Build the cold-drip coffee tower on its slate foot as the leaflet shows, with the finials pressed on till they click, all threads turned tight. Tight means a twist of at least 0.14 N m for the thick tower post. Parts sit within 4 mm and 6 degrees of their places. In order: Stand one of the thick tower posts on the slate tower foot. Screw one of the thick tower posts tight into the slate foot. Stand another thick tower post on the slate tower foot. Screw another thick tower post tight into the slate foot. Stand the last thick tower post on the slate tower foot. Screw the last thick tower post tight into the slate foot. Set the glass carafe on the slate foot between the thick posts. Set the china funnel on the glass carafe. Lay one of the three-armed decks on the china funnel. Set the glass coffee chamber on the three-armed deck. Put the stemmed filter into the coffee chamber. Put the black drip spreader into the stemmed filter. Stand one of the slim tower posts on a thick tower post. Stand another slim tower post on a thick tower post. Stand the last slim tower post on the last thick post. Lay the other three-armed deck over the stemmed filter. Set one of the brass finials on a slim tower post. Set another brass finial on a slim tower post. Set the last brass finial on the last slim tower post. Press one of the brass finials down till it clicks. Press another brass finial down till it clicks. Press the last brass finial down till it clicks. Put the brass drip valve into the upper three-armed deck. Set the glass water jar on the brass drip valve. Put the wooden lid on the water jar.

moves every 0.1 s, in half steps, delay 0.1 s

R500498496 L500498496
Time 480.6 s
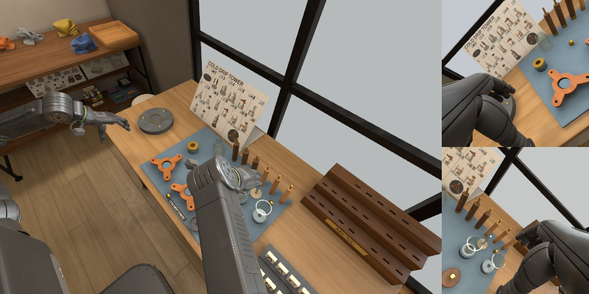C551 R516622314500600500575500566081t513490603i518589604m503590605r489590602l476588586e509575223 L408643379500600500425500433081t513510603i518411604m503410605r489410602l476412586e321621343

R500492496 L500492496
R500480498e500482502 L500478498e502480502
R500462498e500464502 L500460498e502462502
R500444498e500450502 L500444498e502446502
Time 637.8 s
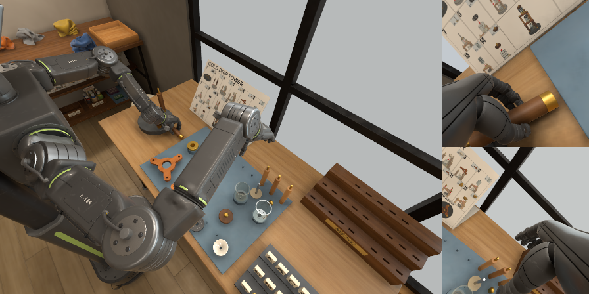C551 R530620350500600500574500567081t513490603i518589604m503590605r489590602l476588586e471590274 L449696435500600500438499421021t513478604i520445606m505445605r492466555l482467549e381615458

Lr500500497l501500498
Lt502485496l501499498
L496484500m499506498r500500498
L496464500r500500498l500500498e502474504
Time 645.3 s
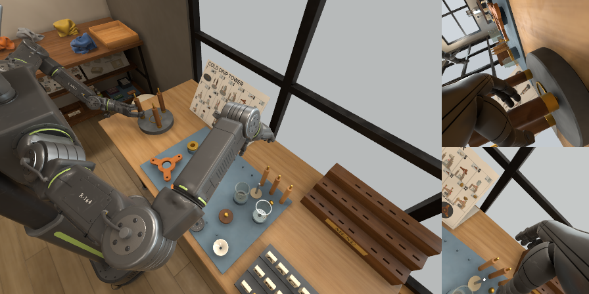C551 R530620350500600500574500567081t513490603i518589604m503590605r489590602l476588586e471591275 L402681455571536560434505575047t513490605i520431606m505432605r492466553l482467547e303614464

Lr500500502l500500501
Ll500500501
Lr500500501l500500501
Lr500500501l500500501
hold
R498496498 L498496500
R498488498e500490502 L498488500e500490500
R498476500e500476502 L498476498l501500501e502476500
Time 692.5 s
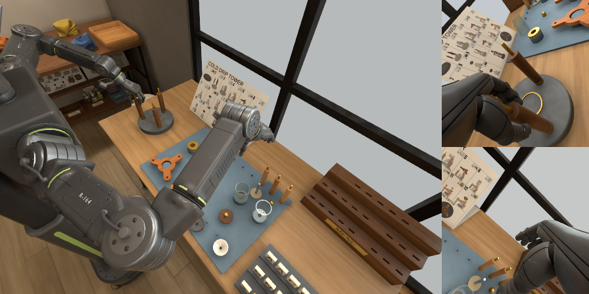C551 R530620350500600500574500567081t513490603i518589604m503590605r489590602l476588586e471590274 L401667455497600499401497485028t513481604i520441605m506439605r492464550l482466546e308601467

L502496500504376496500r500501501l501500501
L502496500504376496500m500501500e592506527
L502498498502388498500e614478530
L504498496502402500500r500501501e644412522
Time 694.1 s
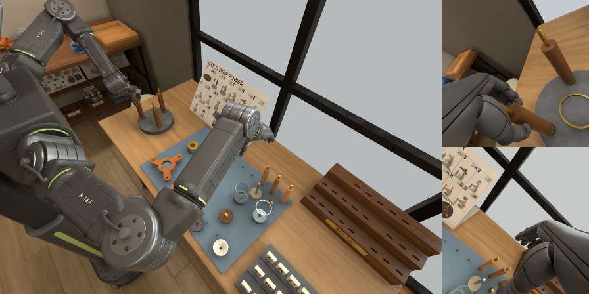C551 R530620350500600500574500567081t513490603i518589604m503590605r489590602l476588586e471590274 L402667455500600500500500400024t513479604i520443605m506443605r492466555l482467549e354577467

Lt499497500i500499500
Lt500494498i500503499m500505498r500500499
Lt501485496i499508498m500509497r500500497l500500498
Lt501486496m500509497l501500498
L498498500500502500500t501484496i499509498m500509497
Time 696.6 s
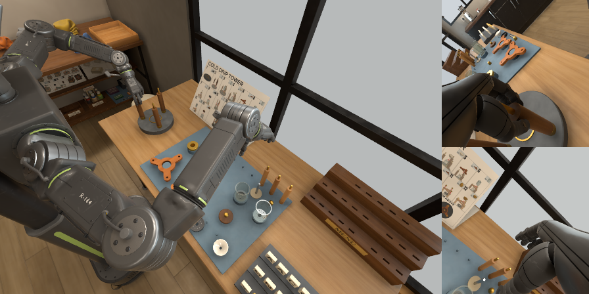C551 R530620350500600500574500567081t513490603i518589604m503590605r489590602l476588586e471591274 L402667456500600500447500585018t515475604i520444605m504445605r492465547l482465543e323597472

L498500498498548500500
L498498500500544500500
L500498498500540502500t498478491m501511496r500499500
L500498498500540502500
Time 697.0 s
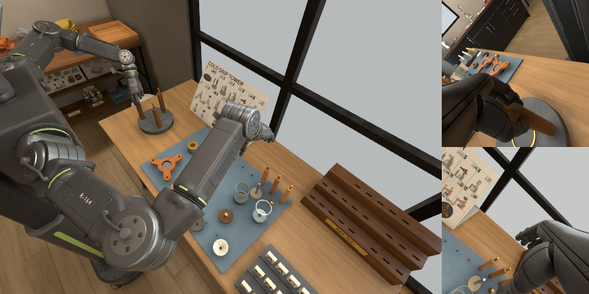C551 R530620350500600500574500567081t513490603i518589604m503590605r489590602l476588586e471591274 L402667456500600500473500596018t514475604i520444605m504445605r492464547l482465543e329598473

L500500498500538500500t498481492i499512496m501510496e544494503
L498500498500538500500t498478491i498513495m500512495
L498500498500530500500
L498498498500522500500i498513496
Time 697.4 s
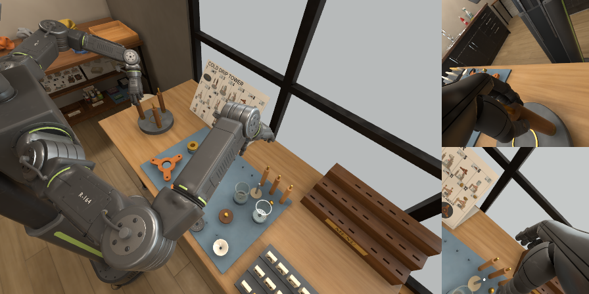C551 R530620350500600500574500567081t513490603i518589604m503590605r489590602l476588586e471590274 L402667456500600500494500600018t515475604i519445605m504445605r492464547l482465543e335597473

L498498500500516500500m501511496
L498500500500500500500
hold
hold
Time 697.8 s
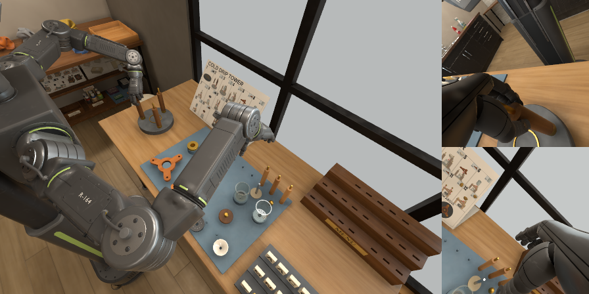C551 R530620350500600500574500567081t513490603i518589604m503590605r489590602l476588586e471590274 L402667456500600500497500600018t515475604i520444605m505445605r492464547l482465543e335598473

hold
Lt496478491
Lt497480492i499511496m500510496
Lt498491497i499505498m500505498
Lt500501500i500499500m500499500
L496498500
L496496500t500501500i500498500m500498500
L496482498t500502500i500498500m500498500
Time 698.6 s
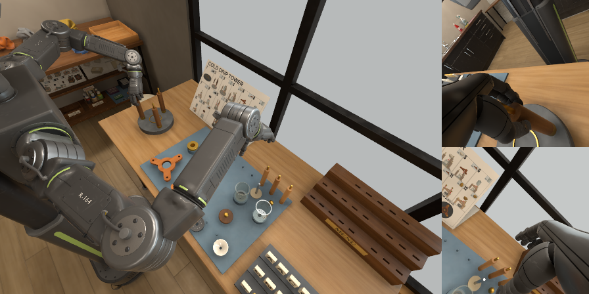C551 R530620350500600500574500567081t513490603i518589604m503590605r489590602l476588586e471590274 L402667456500600500497500600022t515477604i520442605m505443605r492464547l482465543e335598473

L498462498t500504500i500496500m500496500
L498444498t499510500i500491500m500490499r500502502l500502502
L498432500500496500500t498514500i500486500m500486500r500503503l500501502
L498434502500486500500t498515500i500486500m500486500r500500504l500502505e480470496
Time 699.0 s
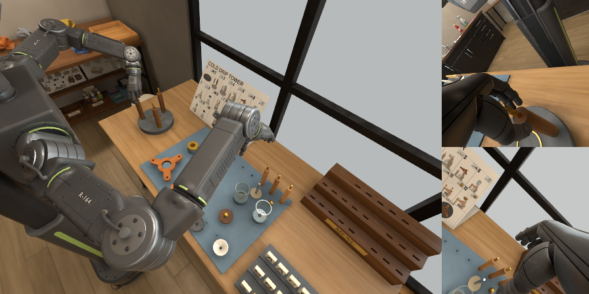C551 R530620350500600500574500567081t513490603i518589604m503590605r489590602l476588586e471590274 L402660456500600500497500600035t515484604i520436605m505436605r492465548l482466544e333595473

L500442502500472500500r500500503l500501503
L502450506500462500500r500500502l501502503
L502454508500456500500r500500502l501501502
L504460512500454500500r500500502l501500501
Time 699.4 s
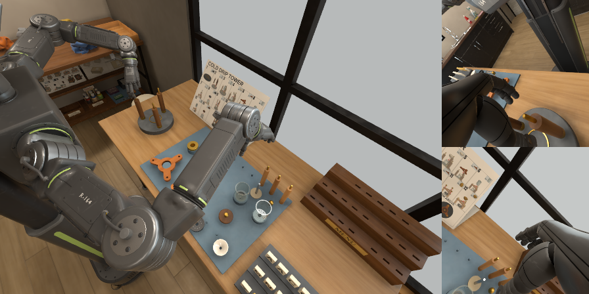C551 R530620350500600500574500567081t513490603i518589604m503590605r489590602l476588586e471590274 L402650457500600500480500598059t513496604i520424605m505425605r492466552l482468548e328591472

L504464514500454500500l500500501
L506470516500454498500r500500502l500500501
L508474518500454498500l500500501
L508478518500454498500e476490494
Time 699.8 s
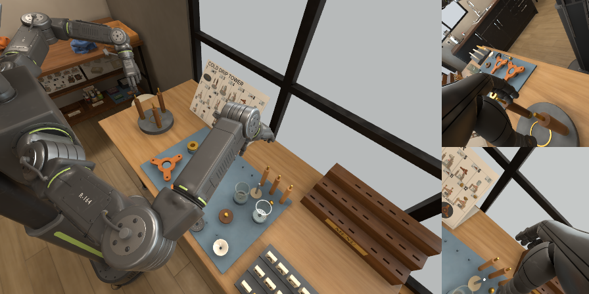C551 R530620350500600500574500567081t513490603i518589604m503590605r489590602l476588586e471590274 L403644459500600500454500589059t513496604i520424605m505425605r492466554l482468549e322590471

L510482520500454500500r500501501
L510486520500454500500
L510488518500454500500
L510488518500454498500
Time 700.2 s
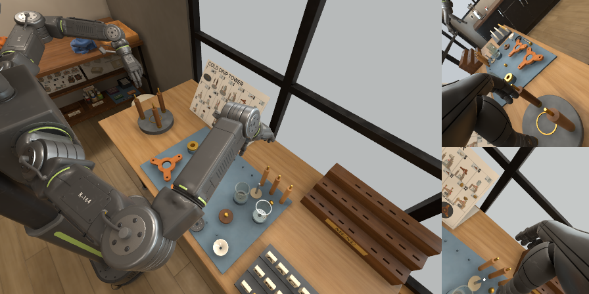C551 R530620350500600500574500567081t513490603i518589604m503590605r489590602l476588586e471590274 L406641463500600500428500570059t513496604i520424605m505425605r492467555l482468550e319589470

L512486518500454498500
L514486516500454498500
L516486514500454500500
L516488512500454500500e496482496
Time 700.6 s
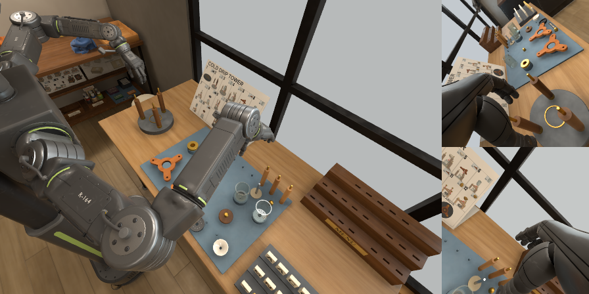C551 R530620350500600500574500567081t513490603i518589604m503590605r489590602l476588586e471590274 L408639466500600500413500550059t513496604i520424605m505425605r492467555l482468550e316588469

L518488512500454500500
L520486510502454498500
L520486508502454498500
L520486508500454498500
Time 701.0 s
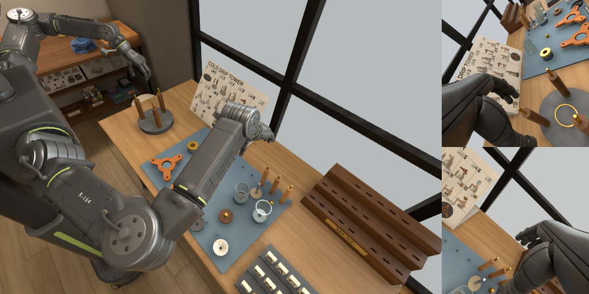C551 R530620350500600500574500567081t513490603i518589604m503590605r489590602l476588586e471590274 L412637468500600501403500524059t513496604i520424605m505425605r492467555l482468550e316585469

L520488506500454500500
L522490506500454500500
L522494504500454500500
L522498504500454498500e524490504
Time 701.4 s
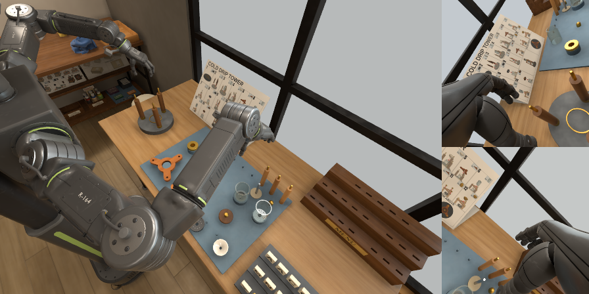C551 R530620350500600500574500567081t513490603i518589604m503590605r489590602l476588586e471590274 L416636470500600500400500496059t513496604i520424605m505425605r492467555l482468550e319582469

L520506506500454498500e528492504
L518516504500456498500e530496506
L514526504502456500500
L510532502502462500500
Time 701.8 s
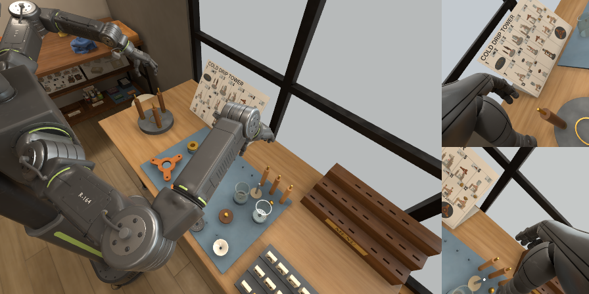C551 R530620350500600500574500567081t513490603i518589604m503590605r489590602l476588586e471590274 L420638471500600500406500466059t513496604i520424605m505425605r492467555l482468550e324581470

L504534500500472500500
L502524500500484498500
L498514500
hold
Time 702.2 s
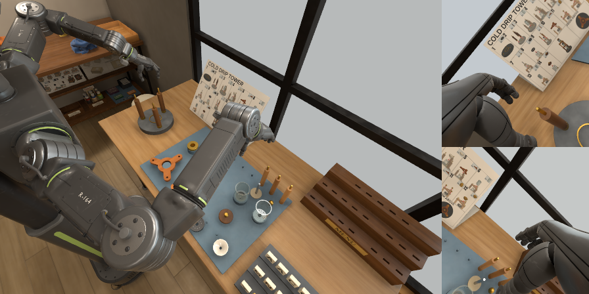C551 R530620350500600500574500567081t513490603i518589604m503590605r489590602l476588586e471590274 L421642471500600501411500455059t513496604i520424605m505425605r492467555l482468550e327581470

hold
hold
B500499500
B500495501
